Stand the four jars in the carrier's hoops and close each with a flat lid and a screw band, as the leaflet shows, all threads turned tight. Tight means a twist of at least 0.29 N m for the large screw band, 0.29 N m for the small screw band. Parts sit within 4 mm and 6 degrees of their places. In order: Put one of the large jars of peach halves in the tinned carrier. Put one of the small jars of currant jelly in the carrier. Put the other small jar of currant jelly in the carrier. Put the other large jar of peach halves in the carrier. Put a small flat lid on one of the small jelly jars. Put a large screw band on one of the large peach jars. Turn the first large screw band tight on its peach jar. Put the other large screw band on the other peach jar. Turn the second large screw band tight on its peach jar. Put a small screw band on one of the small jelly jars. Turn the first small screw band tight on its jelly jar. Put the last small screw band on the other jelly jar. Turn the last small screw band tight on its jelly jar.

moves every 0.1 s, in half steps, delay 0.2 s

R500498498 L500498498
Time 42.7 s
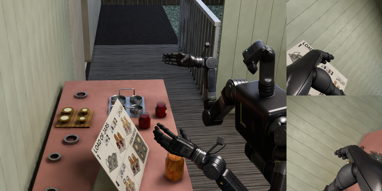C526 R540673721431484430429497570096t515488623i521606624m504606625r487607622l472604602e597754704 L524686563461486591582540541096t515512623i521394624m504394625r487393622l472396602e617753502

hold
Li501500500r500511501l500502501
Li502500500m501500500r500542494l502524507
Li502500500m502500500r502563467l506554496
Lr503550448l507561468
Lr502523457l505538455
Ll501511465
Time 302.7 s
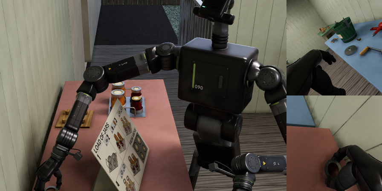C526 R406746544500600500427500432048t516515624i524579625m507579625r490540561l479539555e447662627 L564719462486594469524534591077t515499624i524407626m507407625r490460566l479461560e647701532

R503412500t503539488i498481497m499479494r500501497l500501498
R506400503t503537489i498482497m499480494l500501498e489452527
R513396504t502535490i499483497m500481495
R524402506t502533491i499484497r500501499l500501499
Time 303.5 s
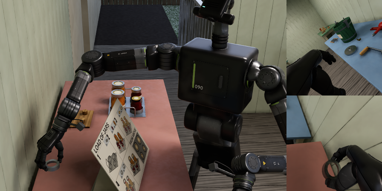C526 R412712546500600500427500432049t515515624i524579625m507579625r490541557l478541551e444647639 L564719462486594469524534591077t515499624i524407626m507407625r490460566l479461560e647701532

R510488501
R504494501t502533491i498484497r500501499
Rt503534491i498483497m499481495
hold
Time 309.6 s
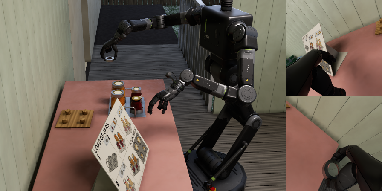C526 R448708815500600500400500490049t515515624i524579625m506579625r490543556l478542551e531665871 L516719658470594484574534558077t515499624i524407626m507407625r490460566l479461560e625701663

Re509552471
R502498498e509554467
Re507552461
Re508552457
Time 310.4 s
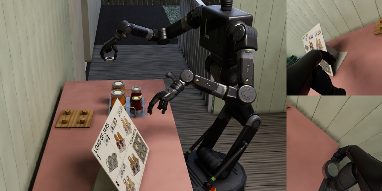C526 R448708815500600499400500490049t515515624i523578625m506579625r490543556l478542551e535686857 L516719658470594484574534558077t515499624i524407626m507407625r490460566l479461560e625701663

R502496500
hold
hold
R517486487 L497490514504494502500
R534476475 L489480531508488505500
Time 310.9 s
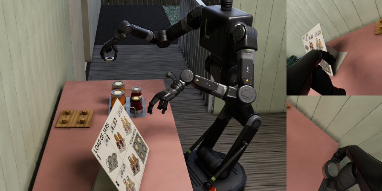C526 R448709816500600500400500490049t515515624i523578625m506579625r490543556l478542551e535688855 L516719658470594484574534558077t515499624i524407626m507407625r490460566l479461560e625701663

R558466461500506500500 L483470553511482507500
R574462452500516500500 L482466567515478507500
R589460444500524500500 L483464581517474512500
R594460440500528498500 L484468589517470514500e437526573
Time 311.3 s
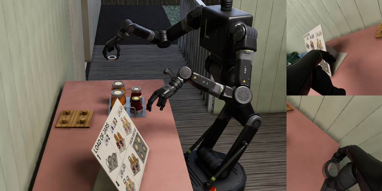C526 R454705811500600500400500492049t515515624i523578625m506579625r490543556l478542551e536689855 L514716664468594486569533565077t515499624i524407626m507407625r490460566l479461560e620704668

R592464438500528498500 L488474593517470514500
R588468437500524498500 L492482596517472516500
R571474444500518500500e479494466 L496494594516474520500
R559480451500512500500e458442518 L498502590516474521500
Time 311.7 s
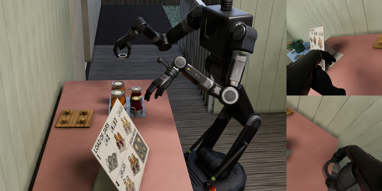C526 R471697799499600500400499510049t515515624i523578625m506579625r490543556l478542551e536693849 L510710682462592491551529581077t515499624i524407626m507407625r490460566l479461560e608710682

R557482449500508498500e438394547 L503512585516476523500
R565486445e433376534 L505522579514478525500
R572488430500498498500e438390499 L504532569514480527500
R575490418500488498500e447412467 L503538556515484529500e530516543
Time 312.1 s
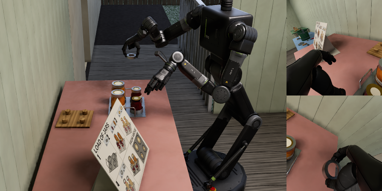C526 R484693788499600500402499519049t515515624i523578625m506579625r490543556l478542551e528683850 L509710700450586493531525592077t515499624i524407626m507407625r490460566l479461560e604715699

R568494410500476498500e456430454 L502544546515486531500e529510515
R556502413500466498500e466440457 L501550536515488531500e526508502
R541506423500460498500e475446470 L498552528515488533500e526508506
R527506438500460498500e484462481 L494554522515488533500
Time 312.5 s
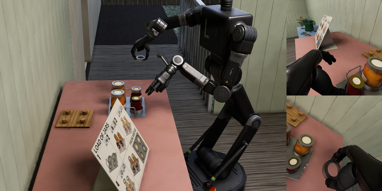C526 R499692773499600500401499512049t515515624i523578625m506579625r490543556l478542551e517665845 L509717713434575494514520597077t515499624i524407626m507407625r490460566l479461560e609718708

R519508447498460498500 L490552517517490534500
R514510451498458498500t503536490m501482496 L487552509517492532500
R510510455500458500500 L486546503515494529500
R506510456500460500500 L486540497514494525500
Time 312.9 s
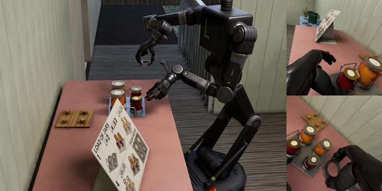C526 R505694759500600500401500484049t515515624i523578625m506579625r490543556l478542551e513657840 L507728718419558495503511599077t515499624i524407626m507407625r490460566l479461560e614719711

R503510460498460500500 L488530495510496519500
R501510462498460500500t503535491 L492518495507498513500
R499510466500460500500 L496506498503498506500
R499510466500458500500
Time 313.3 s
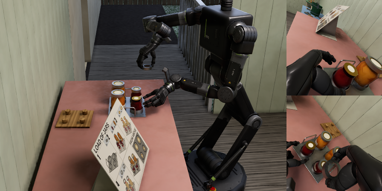C526 R506696750500600500410500456049t515515624i524578625m508579626r490543556l478542551e513658838 L503736718410543497497502600077t515499624i524407626m507407625r490460566l479461560e616720712

R499512470498460500500t503534491i497483497m499482496
R497512470498460502500
R494510471498460500500
R494510471500460500500
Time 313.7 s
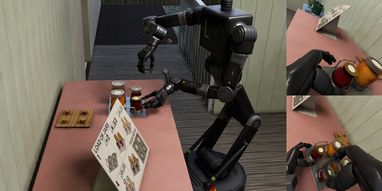C526 R505699743500600501427501432049t515515624i524578625m508579626r490543556l478542551e514659838 L502737718409541497496500600077t515499624i524407626m507407625r490460566l479461560e615720713

R494510471500460500500
R494512471498460500500
R492512473498460500500
R492512475500460500500
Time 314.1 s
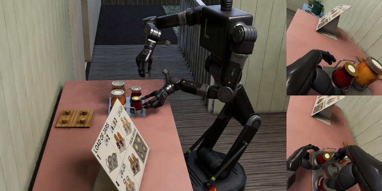C526 R504702738500600501449501414049t515515624i523579625m507579626r490543556l478542551e513659837 L502737718409541497496500600077t515499624i524407626m507407625r490460566l479461560e615720713

R490510475500460502500
R490510477498460502500t504533491i498484497
R490512477498460500500
R488512477500460500500 L502498500
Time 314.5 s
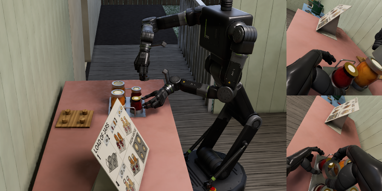C526 R502705732500600501476501403049t515515624i523579625m507579626r490543556l478542551e513660833 L502737718409541497496500600077t515499624i524407626m507407625r490460566l479461560e615720713

R488512477500460500500
R488512479500460502500
R490512479500458502500
R490512479500460500500
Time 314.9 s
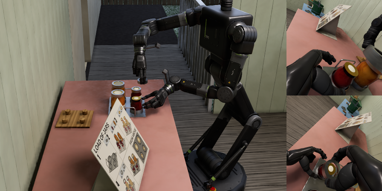C526 R499707727501600500504500400049t516515624i523579625m507579626r490543556l478542551e513661827 L502737718409541497496500600077t515499624i524407626m507407625r490460566l479461560e615720713

R488510479500460500500
R486510481500460502500t501533491
R486512481500460502500
R486512481500460500500
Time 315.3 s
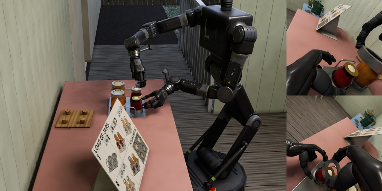C526 R496710723501600500532500405049t516515624i523579625m507579626r490543556l478542551e513663817 L502737718409541497496500600077t515499624i524407626m507407625r490460566l479461560e615720713

R487510483500462500500
R489508485500466502500
R491506489500474502500
R495504493500484502500 L502498500
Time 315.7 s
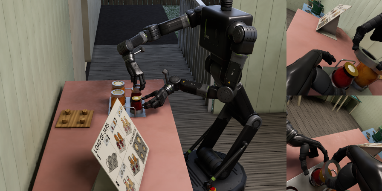C526 R493713719501600500558500418049t515515624i523579625m507579626r490543556l478542551e515663803 L502737718409541497496500600077t515499624i524407626m507407625r490460566l479461560e615720713

R498500498500492502500
R500498500
hold
hold
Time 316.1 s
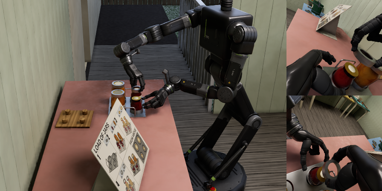C526 R491715718500600500568500427049t515515624i523579625m507579626r490543556l478542551e517661794 L502737718409541497496500600077t515499624i524407626m507407625r490460566l479461560e615720713

hold
hold
hold
R502498502
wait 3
R502514500 L488502499
R500532500 L476508498
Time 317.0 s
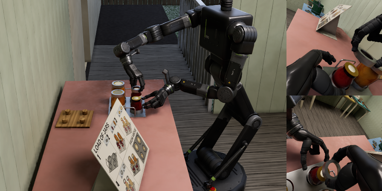C526 R491715718499600500568500427049t515515624i523579625m507579626r490543556l478542551e517661794 L502737718409541497496500600077t515499624i524407626m507407625r490460566l479461560e615720713

R500544500500500498500 L468510497
R500544500 L470508497
R502540500 L474506500
R504530500 L478502500
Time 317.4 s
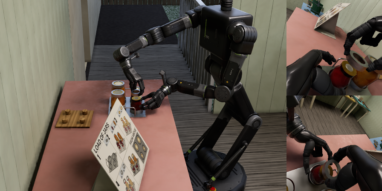C526 R490723718501600500568500427049t515515624i523579625m507579626r490543556l478542551e519664791 L496740717409541496496500600077t515499624i524407626m507407625r490460566l479461560e610719714

R504522500500500502500 L488500501
R502516500
L502498500
R502502502
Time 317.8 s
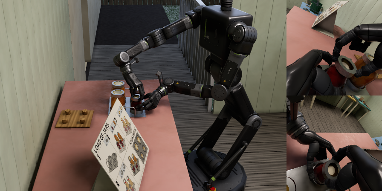C526 R491728718500600500568500427049t515515624i523579625m507579626r490543556l478542551e521666790 L493740718409541497496500600077t515499624i524407626m507407625r490460566l479461560e607718715

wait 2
Rt501533491i499484497m499482495
Lt500494500i500504500m500506500
Lt500489500i500510500m500512500
Lt500488500i500510500m500512500
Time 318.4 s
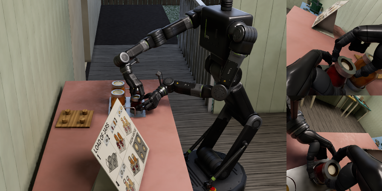C526 R491729718500600500568500427049t515515624i523579625m507579626r490543556l478542551e521666789 L493740717409541497496500600077t515499624i524407626m507407625r490460566l479461560e607718715

Lt500489500i500510500m500512500
Lt500499500i500499500m499500500
Lt501484499i499506500m499507499r500500499l500500499
Lt502467494i499514498m499514496r500500497l500500497
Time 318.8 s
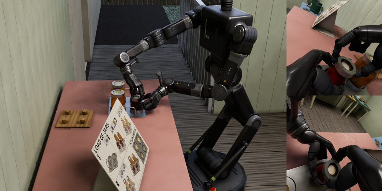C526 R491729718500600500568500427049t515515624i523578625m506579626r490543556l478542551e521666789 L493740717409541496496500600059t515491625i524416626m507418626r490460566l479461560e607718715

Lt503457488i498521496m500521494l501500497
R502502502502506500500 Li498520497r500500497
R502502500502520500500e489504533 Lt504456487i498523496m500523494r500500497l501499498
R502502502500540500500 Lt504457487l501500498
R502502502500560500500 Lr500500497l500500498
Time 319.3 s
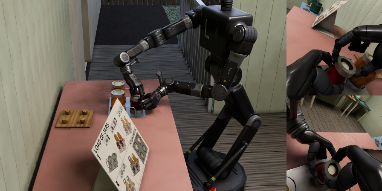C526 R491729718500600500567500426049t514515624i523578625m506579626r490543556l478542551e521667790 L493740718409541497497500600055t515488624i524417625m506418625r490460563l479461557e607718715

R500502504500574500500 Ll500500498
R502502504500578500500 Lr500499497l500500498
R502502502500580500500e488498567
R502502502500580500500 Lt504458488l500499498
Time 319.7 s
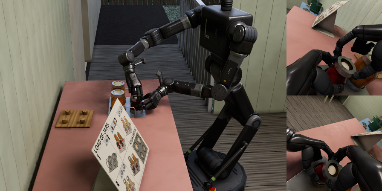C526 R491729718500600500529500404049t514515624i523578625m506579626r490543556l478542551e517670808 L493740718409541497497500600055t515488625i525417625m507418625r490460559l479460554e607718715

R502502502500578500500e497500536
R504502502500576500500t504533492 Li497522496m499522494r499499499
R504504502500580500500 Lt504459488i497521496l500499499
R502502502500588500500
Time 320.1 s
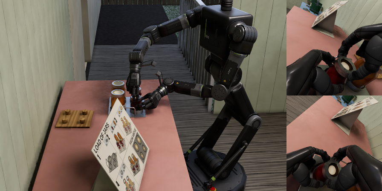C526 R491729717500600500482500402049t513515624i523578625m506579626r490543556l478542551e515669815 L493740718409541497497500600055t515488625i524418625m507418625r490459557l479459552e607718715

R502502502500594500500 Lt504460489i498520497m500521495r500499499
R502502502500602500500t505534492e518528451 Lm500520495
R504502500502610500500 Lr500499499
R504502500502614500500
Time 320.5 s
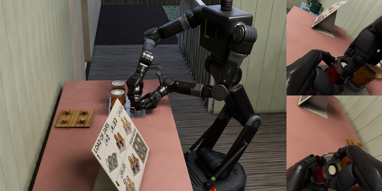C526 R491729717500600500430500429049t514515624i523578625m506579626r490543556l478542551e517673813 L493740718409541497497501600055t515489624i524418625m506419625r490458556l478458551e607718715

R504502500502616500500e539514399
R504504500502616500500e542498391
R504502500502606500500e535476397
R506502503502566502500 Le497498492
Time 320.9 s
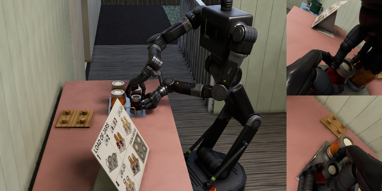C526 R491729717501600499400501499049t515515624i523578625m506579626r490543556l478542551e523678797 L493740718409541497497500600055t515489624i524418625m506419625r490457556l478458551e607718715

R504502502502526502500
Rt503535490i498483497
hold
R504502502t503534491i498484497
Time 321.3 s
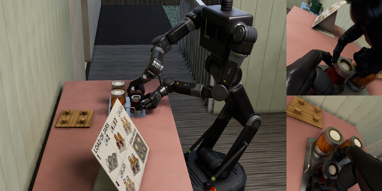C526 R491729717499600500411500546049t515515624i523579625m506579626r490543556l478542551e528674783 L493740717409541497497500600055t515489624i524418625m506419625r490457556l478458551e607717714

Rt501516497i499492499m500491498
R504502502500498498500t500499500i500499500m500499500e494492501
R504502502500496498500t500499500i500501500m500501500e492490505
R502500502500494500500t500498500i500501500m500501500
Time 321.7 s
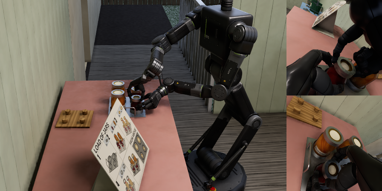C526 R491729717499600500411500546049t515515624i523579625m506579626r490543556l478542551e528674783 L493740717409541497496500600055t515489624i524418625m506419625r490457556l478458551e607717714

R504500502500488500500t500499500i500502500m500502500
R502498500500476500500t500497500i500503500m500503500
R502498502500458500500t499492500i500509500m500509500r500499502l500499501
R502496502500440500500t499494500m500506499r500498506l501498505
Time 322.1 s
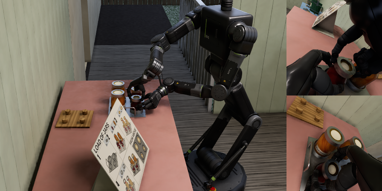C526 R491730717500600500409500542054t516512624i524582625m506582626r490543556l478542551e527673785 L493740717409541497496500600055t515489625i524418625m506419625r490457556l478458551e607718714

R500496502498420500500i500504500m500503499r500499504l500498504e463490577
R500496502498402500500i500498500r500499507l501498506
R502498502500392500500m500499500
R502496502500390500500t500501500r500499505l501500504e471472580
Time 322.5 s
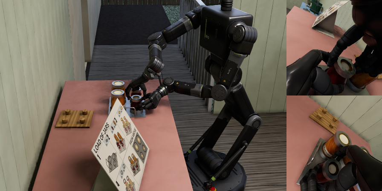C526 R491730717500600500400500502068t515506624i524590625m506588625r490541560l478540554e521673796 L493740717409541496496500600055t515489625i524418625m506419625r490457556l478458551e607718714

R502496500498394500500r500500502l500500502
R500494500498404498500l500500501
R500496500498412498500
R498494500498420500500
